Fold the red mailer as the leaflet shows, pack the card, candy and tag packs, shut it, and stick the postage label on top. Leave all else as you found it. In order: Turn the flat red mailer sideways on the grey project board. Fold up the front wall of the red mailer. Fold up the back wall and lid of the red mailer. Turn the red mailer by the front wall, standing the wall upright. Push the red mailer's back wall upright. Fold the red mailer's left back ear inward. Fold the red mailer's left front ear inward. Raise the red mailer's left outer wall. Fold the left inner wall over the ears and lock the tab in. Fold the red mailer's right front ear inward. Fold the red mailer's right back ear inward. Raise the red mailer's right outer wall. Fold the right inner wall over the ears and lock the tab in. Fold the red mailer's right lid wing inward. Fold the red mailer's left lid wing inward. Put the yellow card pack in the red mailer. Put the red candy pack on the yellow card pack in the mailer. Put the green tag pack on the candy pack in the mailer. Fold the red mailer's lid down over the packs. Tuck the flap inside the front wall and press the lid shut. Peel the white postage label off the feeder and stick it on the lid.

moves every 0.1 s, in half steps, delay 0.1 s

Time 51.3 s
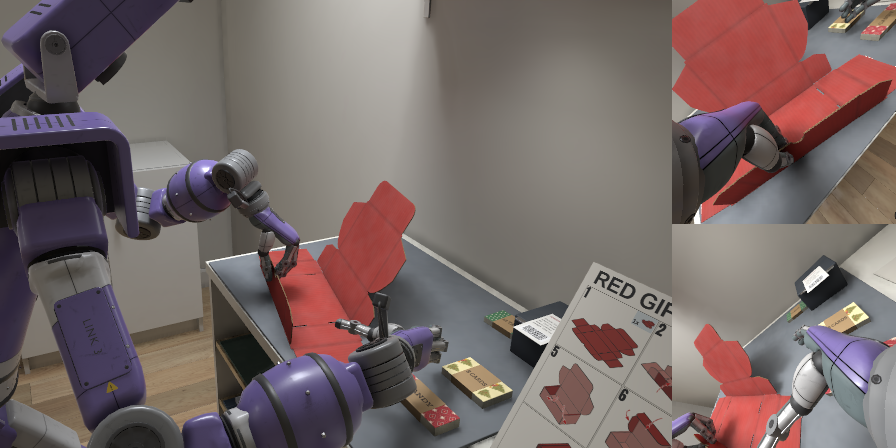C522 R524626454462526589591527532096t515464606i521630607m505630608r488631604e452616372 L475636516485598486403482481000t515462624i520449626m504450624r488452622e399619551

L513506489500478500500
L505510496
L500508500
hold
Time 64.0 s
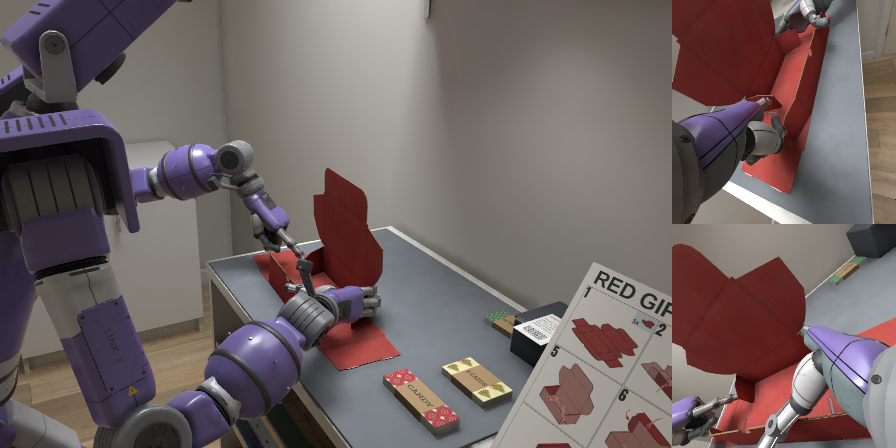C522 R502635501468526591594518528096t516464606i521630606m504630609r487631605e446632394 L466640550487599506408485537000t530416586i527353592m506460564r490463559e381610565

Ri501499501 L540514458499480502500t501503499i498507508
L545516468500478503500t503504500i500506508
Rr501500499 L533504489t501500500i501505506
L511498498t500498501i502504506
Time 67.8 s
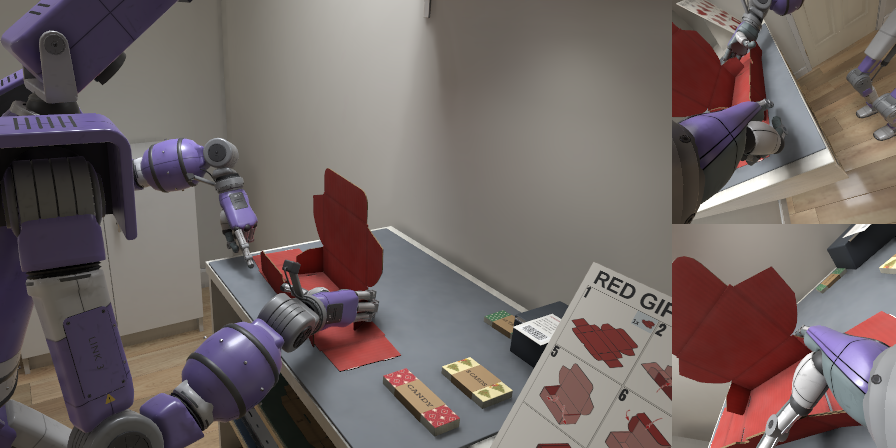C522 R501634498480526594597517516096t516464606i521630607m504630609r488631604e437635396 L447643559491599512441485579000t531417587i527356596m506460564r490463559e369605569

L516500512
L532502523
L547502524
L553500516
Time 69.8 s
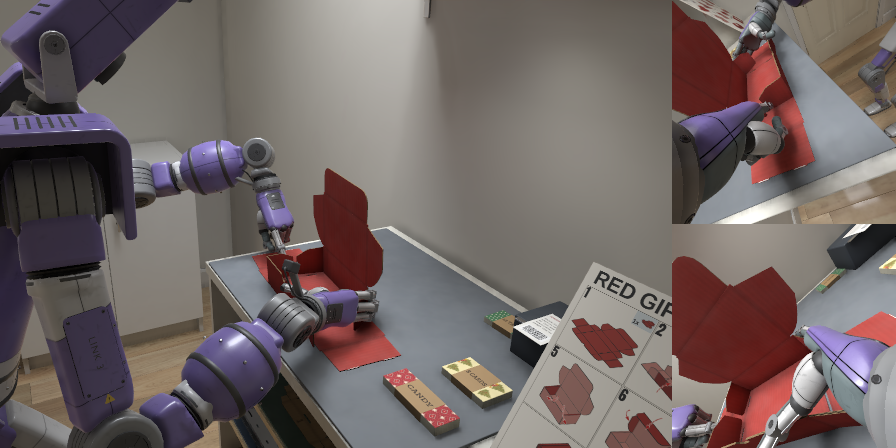C522 R501634498480526595597517516096t516463606i521630607m504630609r487631604e437636396 L468643560491599513445484582000t531417587i523356597m506460564r490463559e391606566

Li501495493
Li510496494
Li514496493
Li514497493
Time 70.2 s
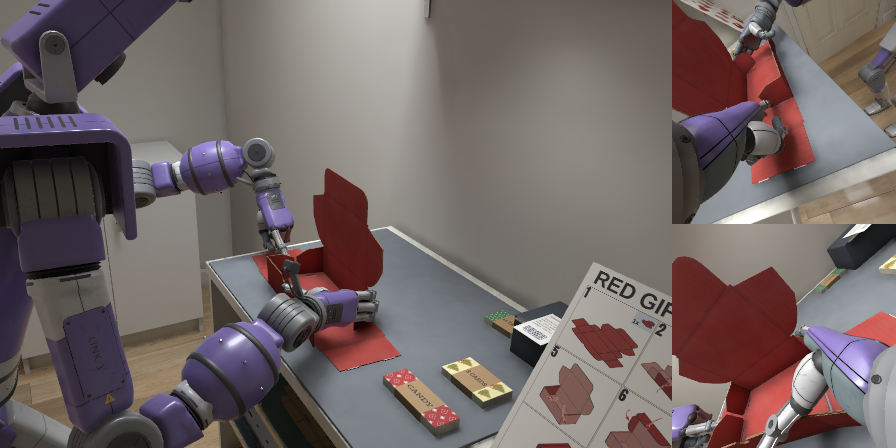C522 R501634498480526595597517516096t516463606i521630607m504630609r487631604e437636396 L468643560491599513445484582000t531417587i525353592m506460564r490463559e391606566

Rt488503501 Li512497493
Li505496493
Li495496494
Li487498498
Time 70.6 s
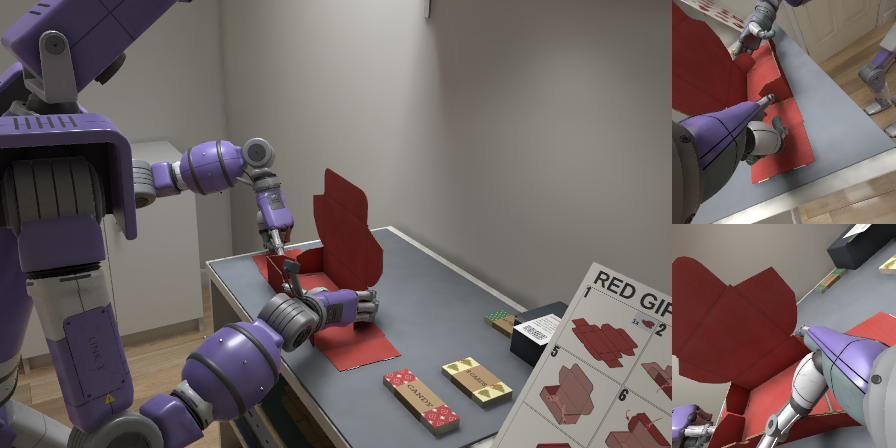C522 R501634498480526595597517516096t516464606i521630607m504630609r487631604e437636396 L468643560491599513445484582000t531417587i537350586m506460564r490463559e391606566

Li486505507
Li486511514
Li489512513
Li501507508
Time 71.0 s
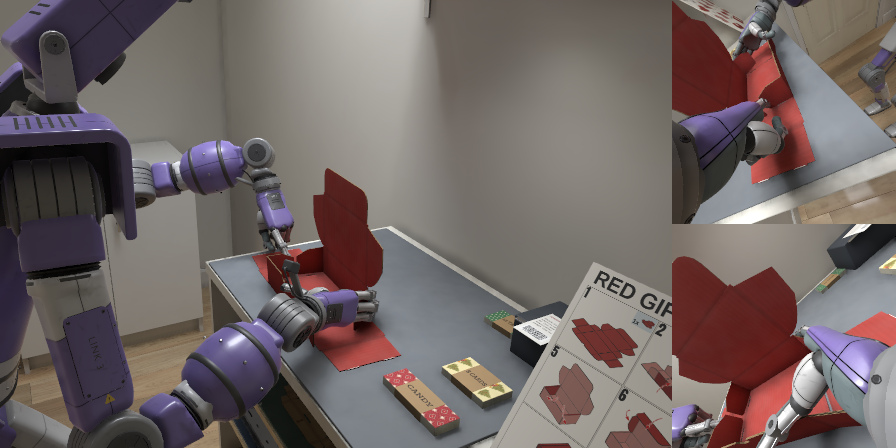C522 R501634498480526595597517516096t516464606i521630607m504630609r487631604e437636396 L468643560491599513445484582000t531417587i519357596m506460564r490463559e391606566

Li508499500
Li509496497
Rr500497501
Rt488503500 Li502498498
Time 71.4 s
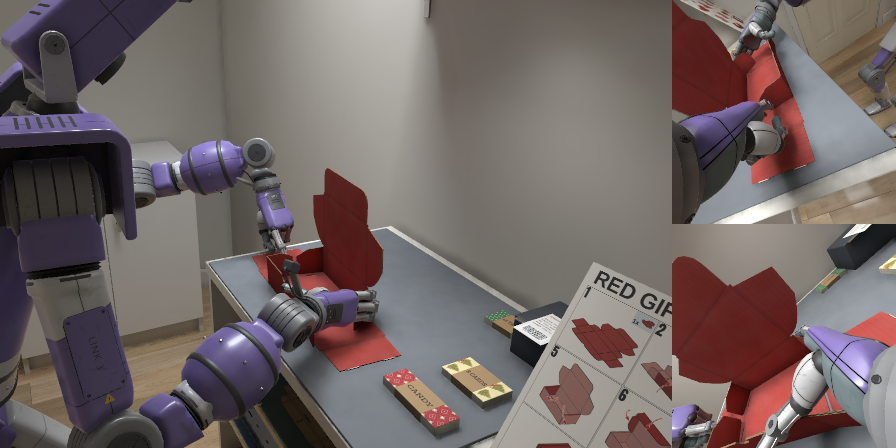C522 R501634498480526595597517516096t516464606i521630607m504630609r487631604e437636396 L468643560491599513445484582000t531417587i525358598m506460564r490463559e391606566

hold
Li501499499
Rr500498502
Li502499498
L509500487500504500500
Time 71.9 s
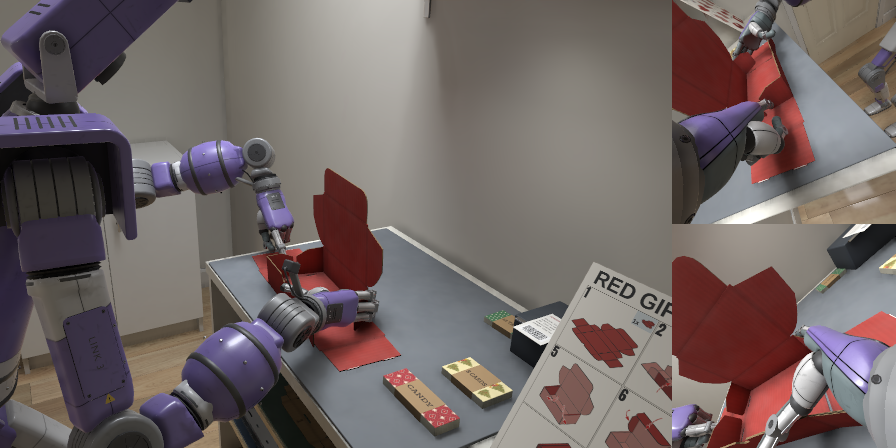C522 R501634498480526595597517516096t516463605i521630607m504630609r488631604e437636396 L468643560491599513445484582000t531417587i527357597m506460564r490463559e391606566

L521500471500512500500
Rt488504502 L525502459500516500500i500499499
Rr500497502 L518502451500516500500i499500501
L503500451500518500500i497502504
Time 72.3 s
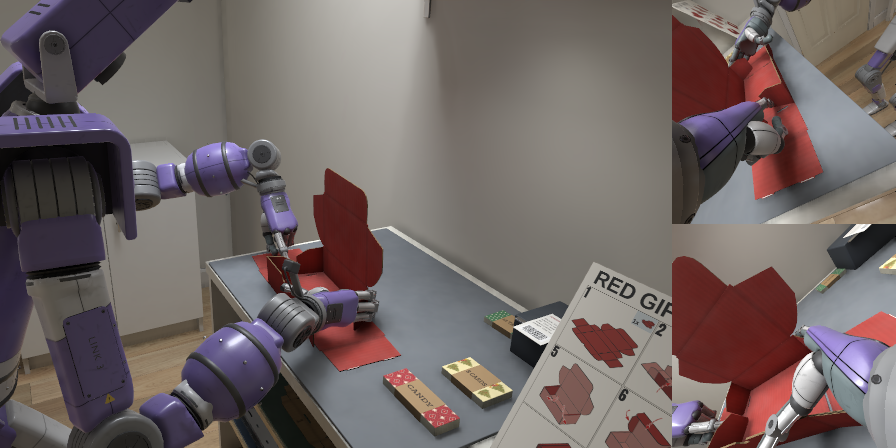C522 R501634498480526595597517516096t516463606i521630607m504630609r488631604e437636396 L471643555492599514451484586000t531417587i528356596m506460564r490463559e395607564

L491500451500520500500i497503504
L487502466500514500500
Li501500499
L504486508499498502500i504497495
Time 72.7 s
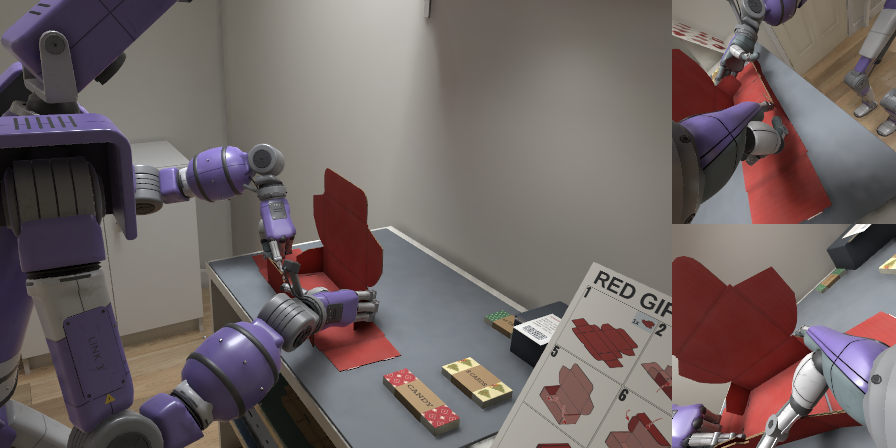C522 R501634498480526595597517516096t516464606i521630607m504630609r488631604e437636396 L470643545494599515462484591000t531417587i524359600m506460564r490463559e396609562

L511464523499492502500i506495492
L510444534500490500500i504496495
L503436544500490500500i500499500
L492446556500494500500
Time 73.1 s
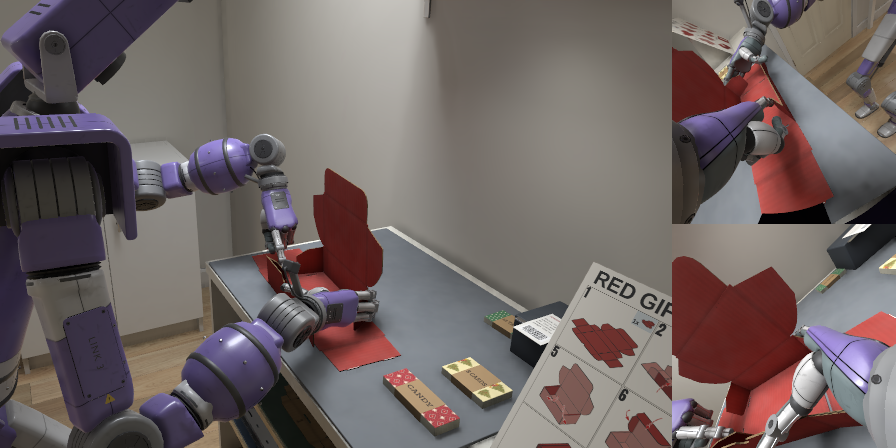C522 R501634498480526595597517516096t516464606i521630607m504630609r488631604e437636396 L471636549493599514458484589000t531417587i529355594m506460564r490463559e398605564

Rt488503501r500498502 L484464567i498502503
L484482553
L492494524
hold
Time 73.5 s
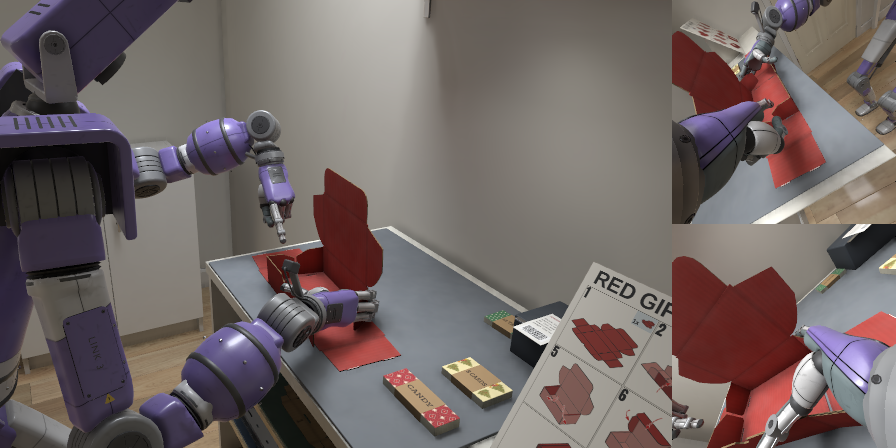C522 R501634498480526595597517516096t516464606i521630607m504630609r488631605e437636396 L468628561493599514456485588000t531417587i527356596m506460564r490463559e396600568

hold
hold
Rt488503500
hold
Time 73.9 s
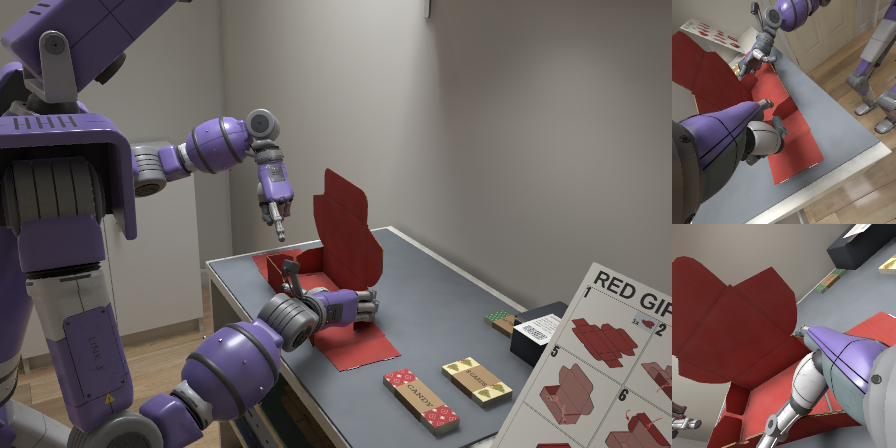C522 R501634498480526595597517516096t516463606i521630607m504630609r488631605e437636396 L468627561493599514456484588000t531417587i527356597m506460564r490463559e396600568

Lt500501502i499502502
Rr500497501 Lt499513517i495510510m500500501
Rt488504501 Lt495543536i492523520m500499505r500499502
Lt489573535i491531522m500498507r500499504
Lt486574518i493525515m500499506r500498506
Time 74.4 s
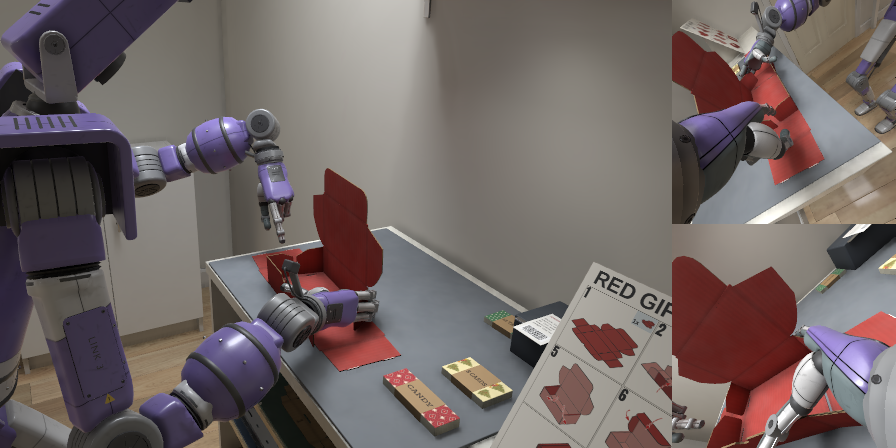C522 R501634498480526595597517516096t516463606i521630607m504630609r488631604e437636396 L468627561493599514456484588023t527457623i519378616m506459569r490462561e396600568

Lt488555501i496516508m500498505r500498505
hold
Rt488504502
Rr499498502
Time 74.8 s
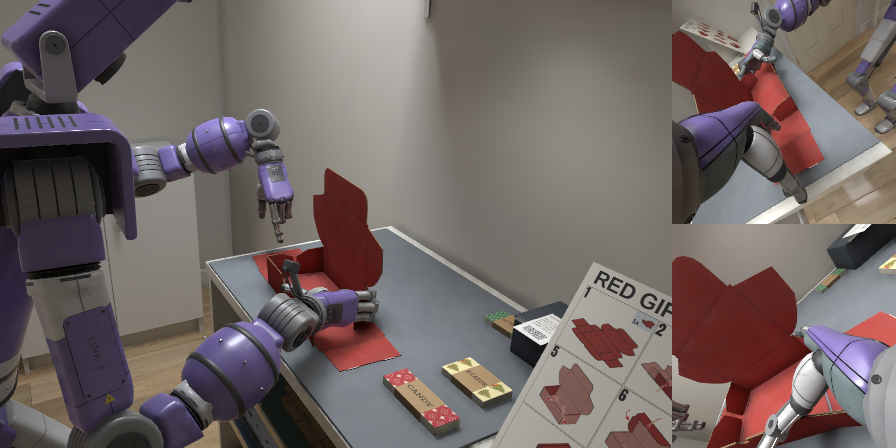C522 R501634498480526595597517516096t516463606i521630607m504630609r488631604e437636396 L468627561493599514456484588069t515510623i515396624m506457574r490460566e396600568

R497516500502502497500 L503504502498496499500t500492501i500504501
R499514502501502498500 L505510506497492498500t500486501i500509501
R498512503501500498500 L506516509495488496500t500486498i500512500
R499512504501500498500t488504501 L505516511494488495500t500488492
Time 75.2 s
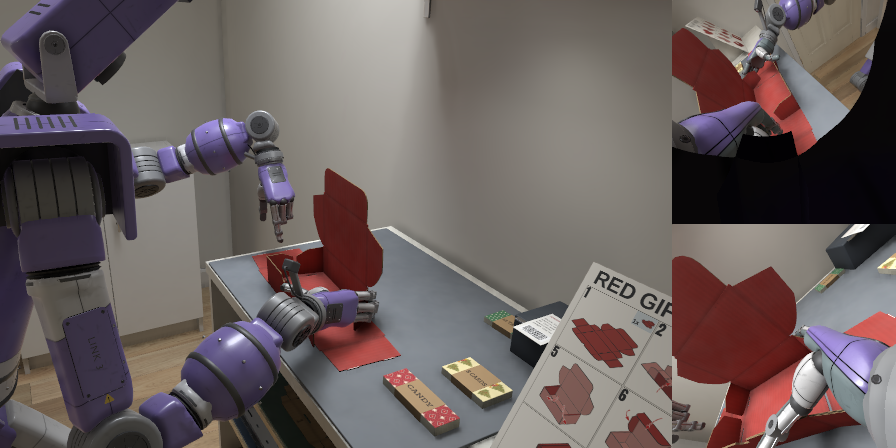C522 R502635498480526594597518515096t515464606i521630607m504630609r488631605e436636396 L469629562494599512452486587054t515500624i515406627m506457574r490460566e396600568

R499512502500500500500 L505516511494488495500t500488484i500504497
R499512502 L506516509495488496500t501490486i500506490
L504516508495488496500t501489490i501511482
L504514508496488495500t500495496i501510485
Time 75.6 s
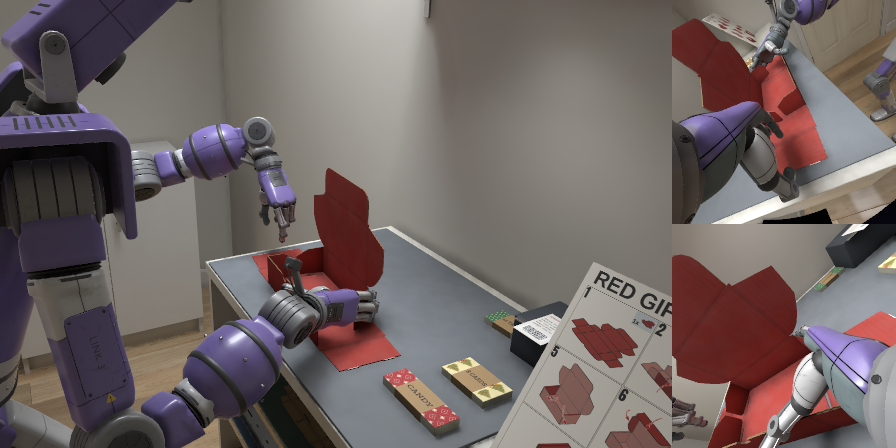C522 R502634499480527594597519515096t514464606i521630607m504630609r488631605e437636397 L470632564496600507443492582030t516483608i515419615m506457574r490460566e393603568

Rr499498501 L506516509496488495500t500497498i501508492
Rt491504502 L506516509495488496500t500498500i500503499
L506516509494488495500t500501500i500501500
Rt492504502 L504514508494488495500t500497500i500503499m500500499r500500499
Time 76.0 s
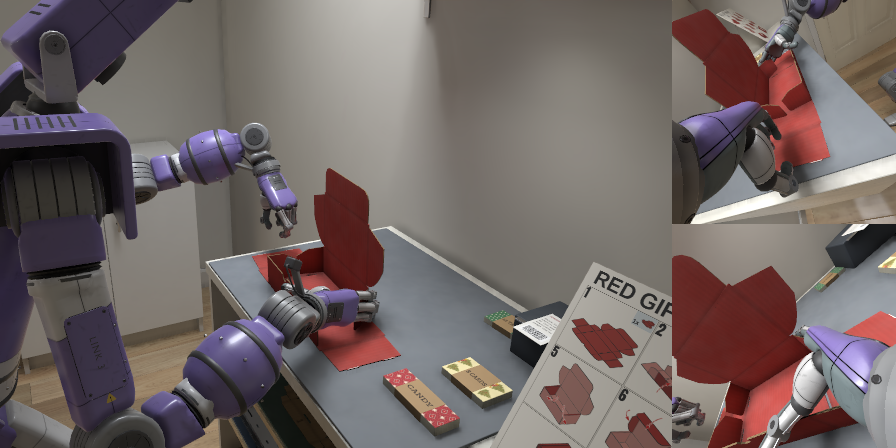C522 R502634499480527594597519515096t514464606i521630607m504630609r488631604e437636397 L471635565498600504437496577024t516480606i516426608m506457574r490460566e391604567

L506514509496488495500t501500500i500502500m500500501r500500501
L506516509495488496500t500499499i500503499m501500500r500500501
L506516509495488496500t500495499i501506498m500500497r500500498
L504516508495488496500t499501500i500501500m500499500r500500499
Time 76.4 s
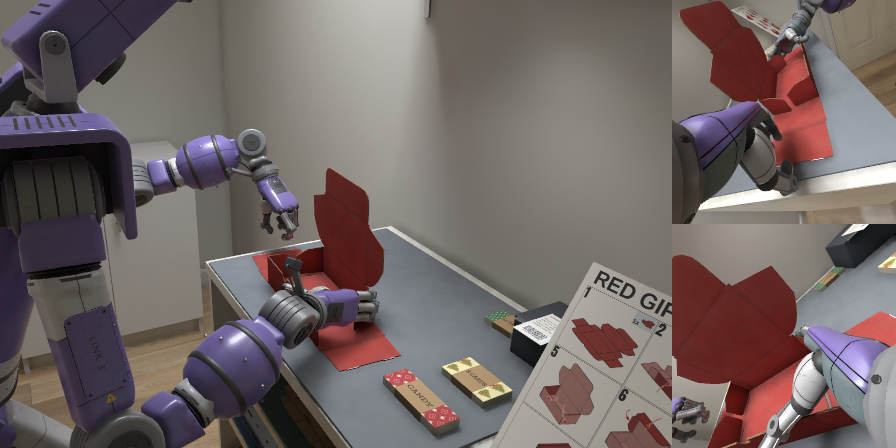C522 R502634499480527594597519515096t514464606i521630607m504630609r488631604e437636397 L472638567501600500430501571021t517479606i517429607m506457574r490460566e389606566

Rt493503502 L504516508496488495500t500501501i500497501m500500501r500500501
L506516509495488494500
L504516508494490495500r500500501
Rt493503501 L504514508495490496500
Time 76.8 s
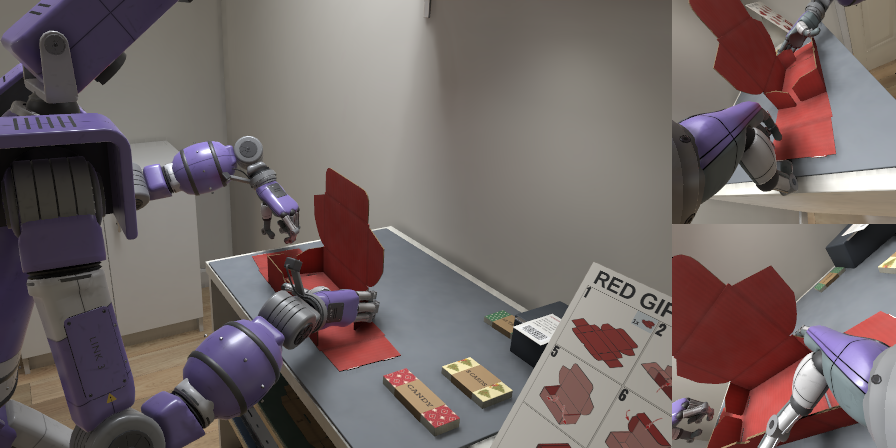C522 R502635499480527594597519515096t515464607i521630607m504630609r488631604e437636397 L473641569505600496424506565022t516479607i517427607m506457574r490460566e387608565

L505518504497490498500
L507524497
L509528491
L505530489
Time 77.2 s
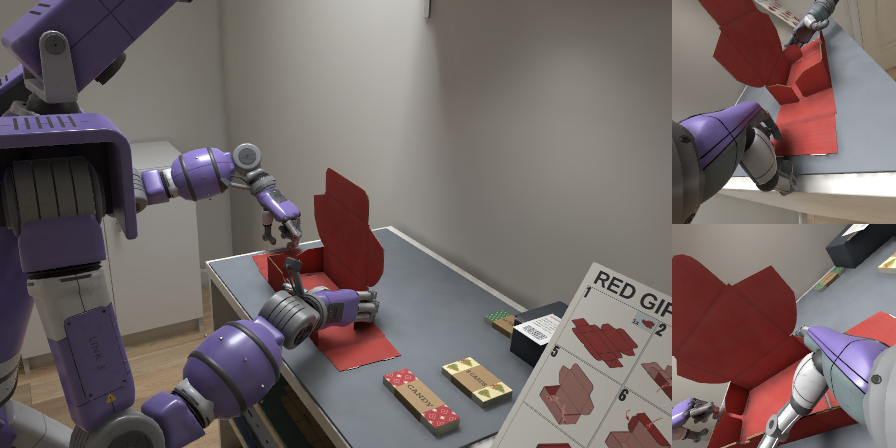C522 R502635499480527594597519515096t515464606i521630607m504630609r488631604e437636397 L474645569507600495421509561022t516479607i517427607m506457574r490460566e386610564

L505522489
L507510487
L509504484
L508504481
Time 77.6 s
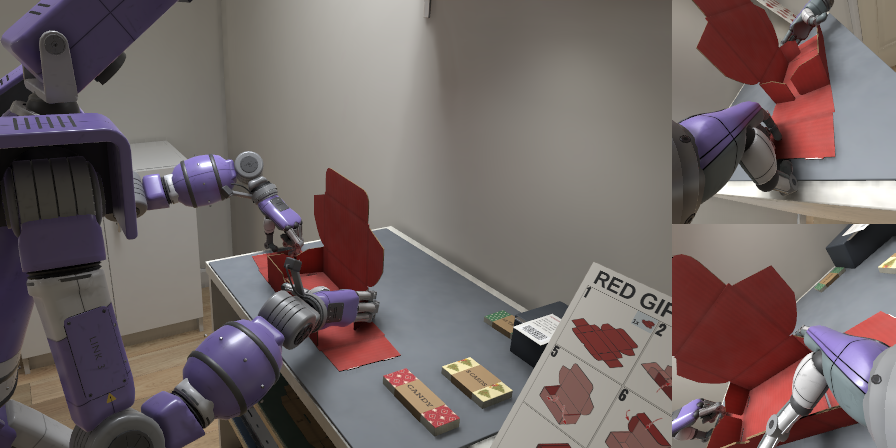C522 R502635499480527594597519515096t515464606i521630607m504630609r488631604e437636397 L475649566507600495421509561022t516479606i517427607m506457574r490460566e386612562

L506504485
L504504491
L504500495495500494500
L504490495488500486500t503499499
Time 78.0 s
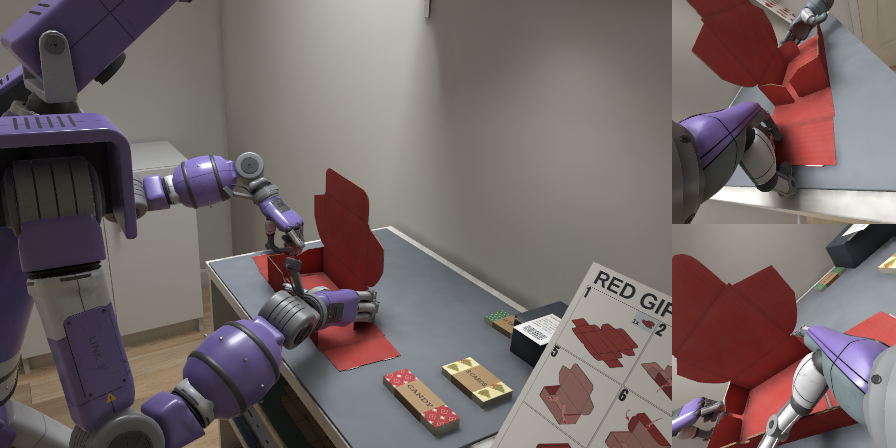C522 R502635499480527594597519516096t515464606i521630607m504630609r487631604e437636397 L476648565507600495421509561023t515480607i517427607m506457574r490460566e387612562

L501484496482500480500t503498499
L501480496479502475500
L502482494478500472500t503497499
L502482494478500472500t504497499
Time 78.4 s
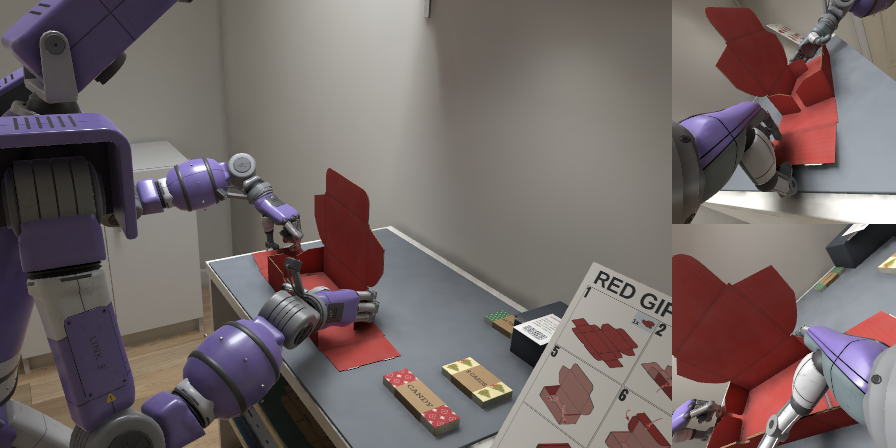C522 R502635499480527594597519515096t515464606i521630607m504630609r487631604e437636397 L476645564522596483424528559024t515480607i517427607m506457574r490460566e383614561

L501482491484500478500
Rt493503501 L505478486
L508476481t504497499
L510478480
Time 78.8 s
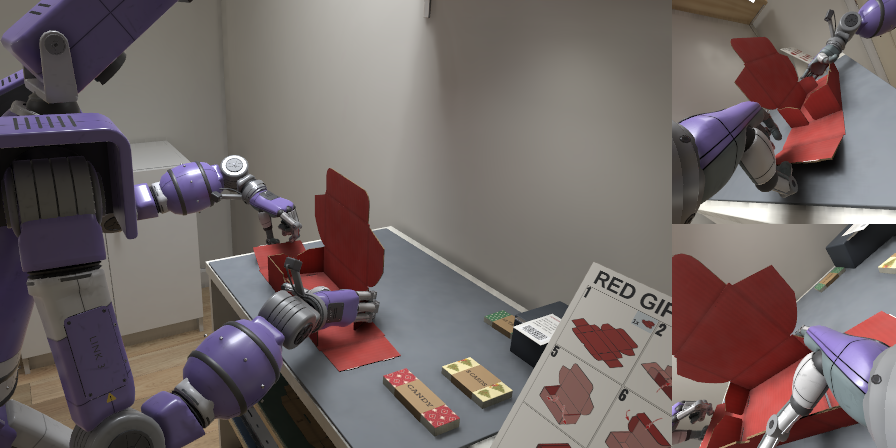C522 R502635499480527594597519515096t515464606i521630607m504630609r487631604e437636397 L477640563534591475428542556023t516480606i517427607m506457574r490460566e381617559

L509480477t504497500
L510482475
L505486486
Rr500498502 L491494506t501499501
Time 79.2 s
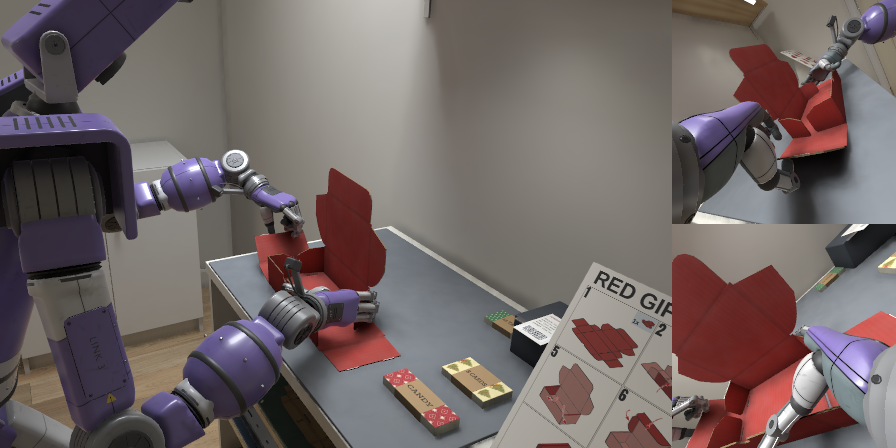C522 R502635499480527594597519515096t515463606i521630607m504630609r487631604e437636397 L479635558533591475428542556021t519477606i517427607m506457574r490460566e381617559

L477506518500500503500t500499501
L472514522502500504500t499500501
L473524520504500505500
L477534518505500506500t498501500
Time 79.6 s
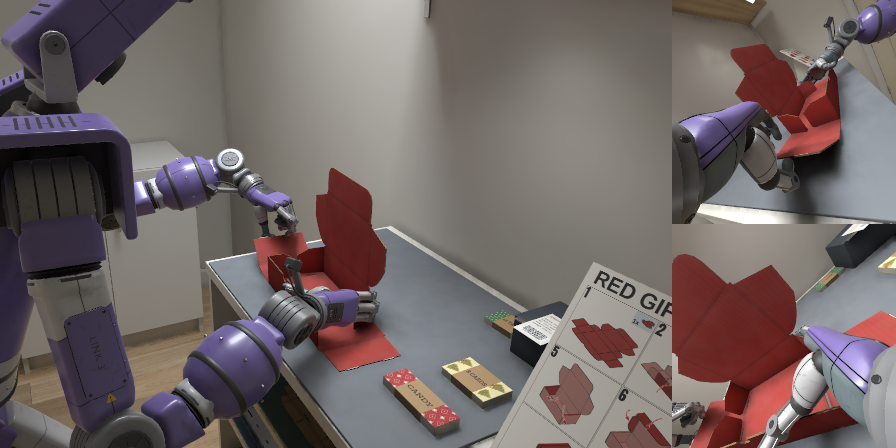C522 R502635499480527594597519515096t515463606i521630607m504630609r488631605e437636397 L473638562531592476427540556020t519477607i517427607m506457574r490460566e378616560

Rt493503502 L483530513505500506500
L491518506t499502499
hold
Lt499501500
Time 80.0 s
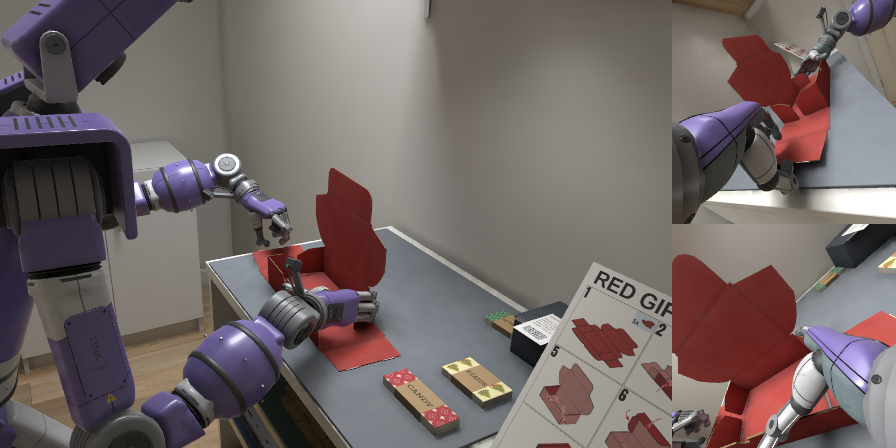C522 R502635499480527594597519515096t515464606i521630607m504630609r488631605e437636397 L471642564529593478426536557022t517479606i517427607m506457574r490460566e376616560

hold
L505508506502500504500
L513524512504500508500
Rr499497501 L519528508505500506500
L521518498505500504500
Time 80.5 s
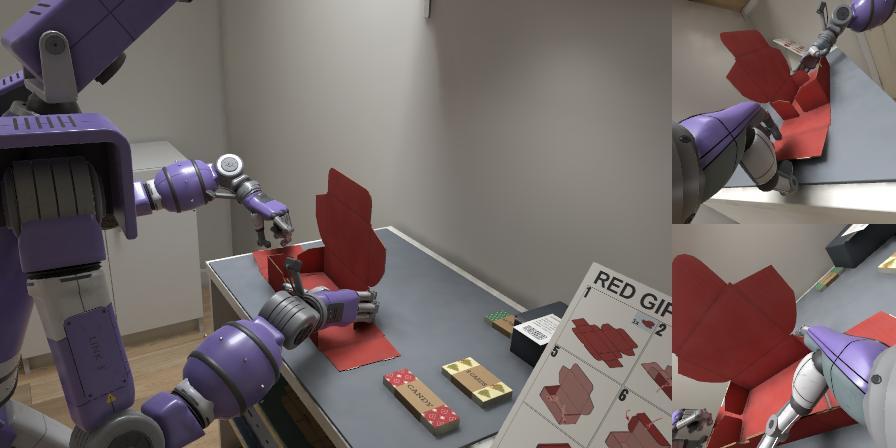C522 R502635499480527594597519515096t515464606i521630607m504630609r488631605e437636397 L472644565526594479425533558022t516479606i517427607m506457574r490460566e378616560

L519504491500500500500
L514492491497500498500
Rt492503501r499498502 L509484491495500494500
L504480491494500491500
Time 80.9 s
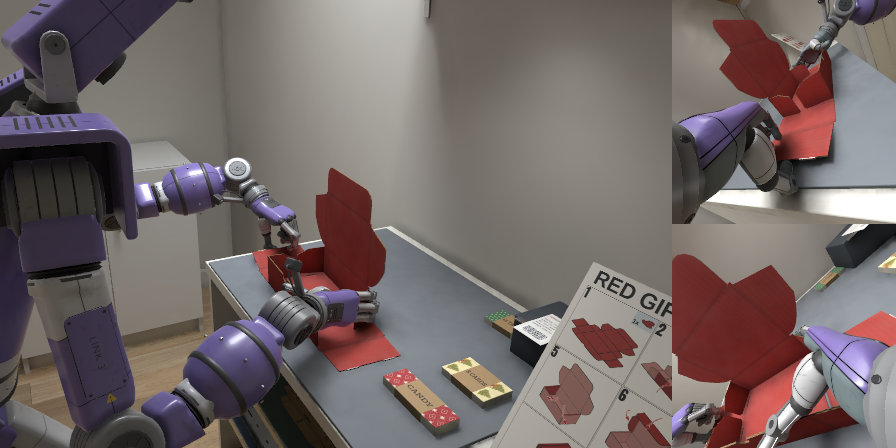C522 R502635499480527594597519515096t515464606i521630607m504630609r487631604e437636397 L476645564526594479425533558022t516479607i517427607m506457574r490460566e382616559

L504484488494500491500
L506490485493500493500
L509486477495500494500
Rt492503501 L513474465496500495500
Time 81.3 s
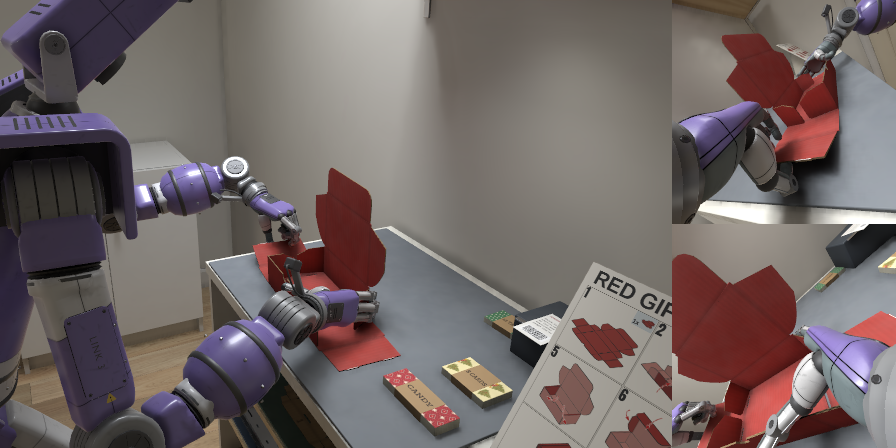C522 R502635499480527594597519515096t515464606i521630607m504630609r487631604e437636397 L477642561532592475428540556022t516479607i517427607m506457574r490460566e381618558

L512460459e496498502
L510452463498500499500e498492506
L510448465
Ri501500500 L511452464t501499500
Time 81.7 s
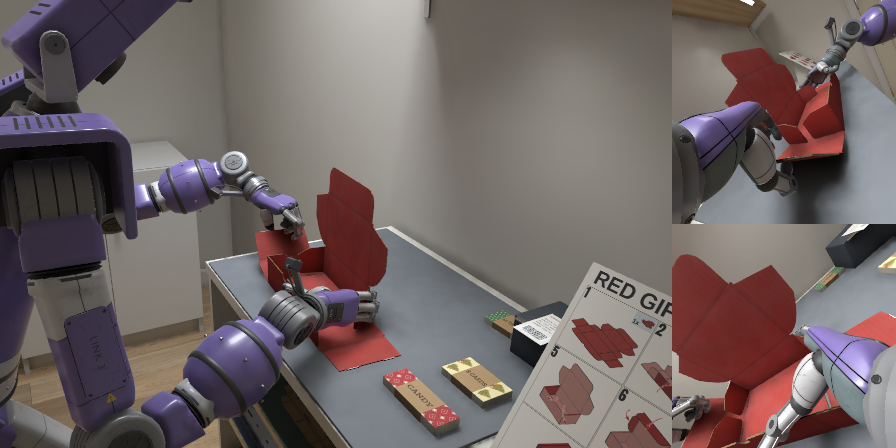C522 R502635499480527594597519515096t515463606i521630607m504630609r487631604e437635397 L479633553534591474428542555022t516479607i517427607m506457574r490460566e381617559

L515456459
Rr500498501 L518462454
L520468448
L523476445t502498499
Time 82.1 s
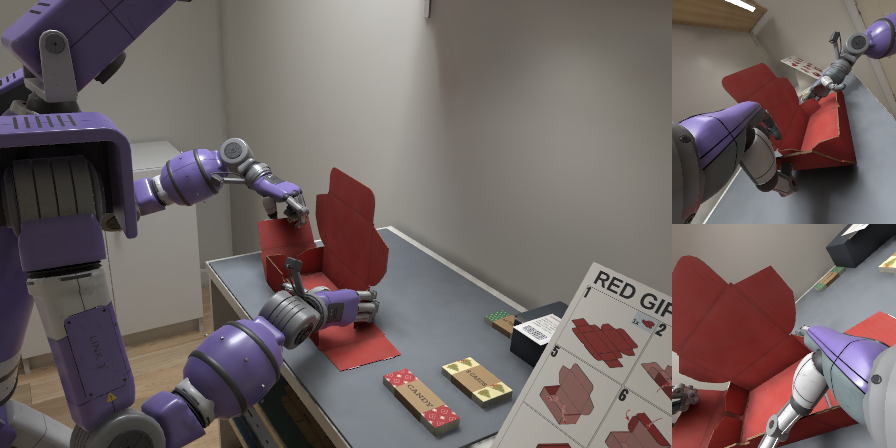C522 R502635499479527594597519516096t515463606i521630607m504630609r487630605e437635397 L482625545534591474428542556023t516480607i517427607m506457574r490460567e383616559

Rr500499501 L525484444
R499510502502502497500 L526494443t502497498
L525506444500500503500
Rt493503502 L526518443500500503500
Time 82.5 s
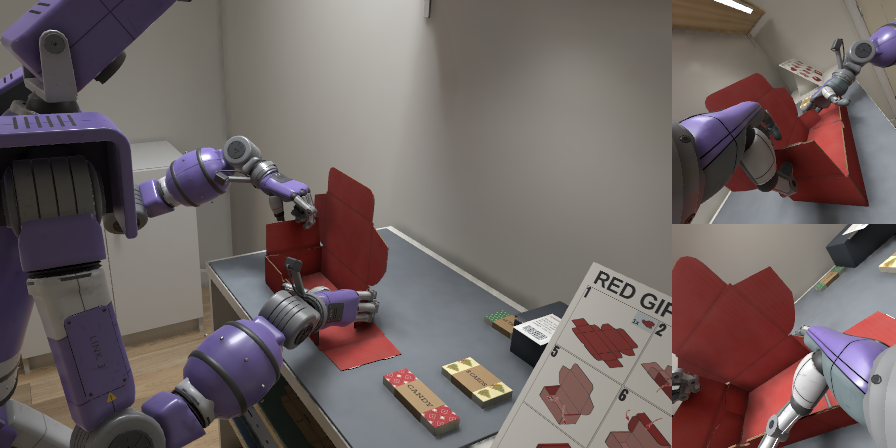C522 R502635499480527594597519516096t515463606i522630607m504630609r487630605e437635397 L487621534534591475429542556025t515481607i517427607m506455576r490460566e388617557

L525534449502498504500t503496498
Rr500499500 L516546467504498505500t502497499
Rt493503501 L500536503
L482502546
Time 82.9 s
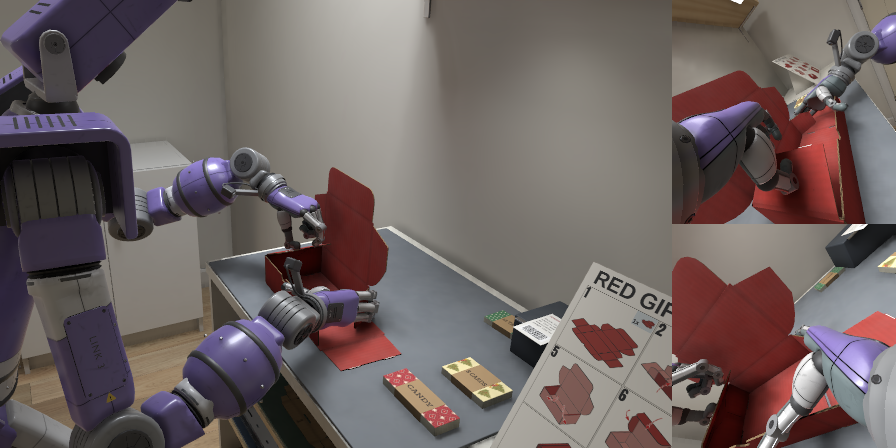C522 R502635499480526594597519515096t515464606i522630607m504630609r487630605e437636397 L491627523531592477427539556020t518477605i517427607m506456574r490460566e393620553

L464480580500500500500t500501501
Rr500500501 L461480592t499502501
L457490594t499502501
L456496592t499502501
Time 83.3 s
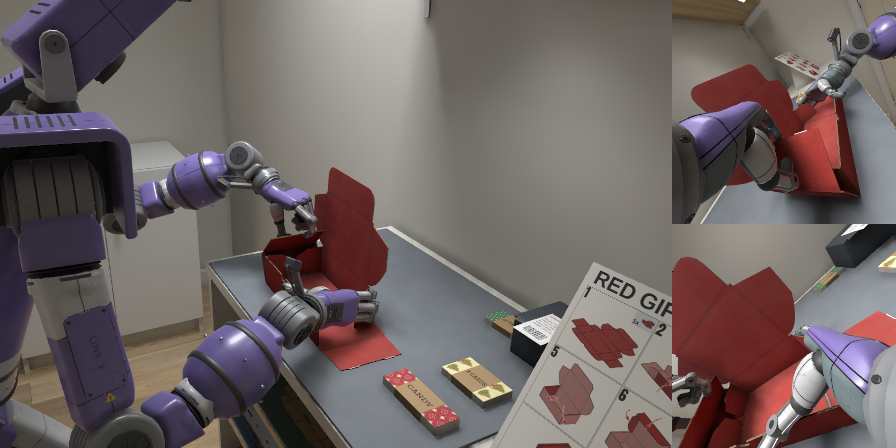C522 R502635499480526594597519515096t515464606i522630607m504630609r487630605e437636397 L485625537530592477427538557020t518477605i517427607m506457574r490460566e387616558

Rr501500500 L453502589
L451508585
L446512585t499501500
L444514585
